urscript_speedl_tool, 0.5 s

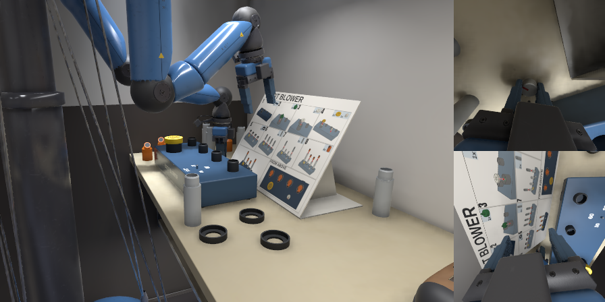R 95 92 944, 20 97 16, -78 26 -57, 78. L -18 313 1157, 0 100 0, -17 0 -99, 31. Base. Camera 330, 0 24 97, 100 -1 0

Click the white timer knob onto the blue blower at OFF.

speedl(in_tool([0.000, 0.000, 0.000, 0.00, 0.00, 0.00]), a=5) # right
rq_move(42) # right
speedl(in_tool([0.001, 0.000, -0.048, 0.00, 0.00, -0.82]), a=5) # left
rq_move(204) # left
set_base([0.000, 0.000, 0.000])
